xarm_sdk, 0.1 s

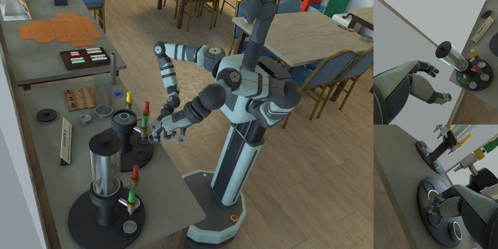R 363 -174 806, 17 8 -98, 90 40 19, 0, tips 14 33 105, 21 44 106, 6 44 106, -9 36 47. L 570 274 1287, -1 0 -100, -93 37 1, 55, tips 13 -5 104, 20 -73 105, 6 -73 106, -8 -34 55. Base. Camera 928 827 1939, -45 -60 -66, -87 47 16
right.set_servo_cartesian([363.4, -173.5, 806.3, 169.2, -0.5, 114.0])
right.set_gripper_position(0)
right.move_thumb(13.5, 33.5, 105.0)
right.move_index(21.1, 43.5, 106.0)
right.move_middle(6.1, 43.7, 106.0)
right.move_ring(-9.1, 36.1, 46.5)
left.set_servo_cartesian([570.3, 274.2, 1286.9, 179.6, -0.4, -111.6])
left.set_gripper_position(581)
left.move_thumb(12.7, -5.2, 104.5)
left.move_index(20.2, -72.8, 105.4)
left.move_middle(5.7, -72.9, 105.6)
left.move_ring(-8.4, -33.8, 55.4)
base.move(0.0, 0.0, 0.0)

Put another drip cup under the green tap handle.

right.set_servo_cartesian([386.6, -139.0, 803.0, 168.6, -0.4, 104.0])
right.move_thumb(17.1, 56.9, 94.6)
right.move_index(17.4, 34.0, 101.8)
right.move_middle(3.7, 29.1, 97.0)
right.move_ring(-8.6, 35.7, 46.9)
left.set_servo_cartesian([570.4, 274.1, 1286.7, 179.5, -0.4, -111.6])
left.set_gripper_position(586)
left.move_thumb(12.6, -5.3, 104.5)
left.move_index(20.1, -72.8, 105.4)
left.move_middle(5.6, -73.0, 105.6)
left.move_ring(-8.4, -34.0, 55.0)
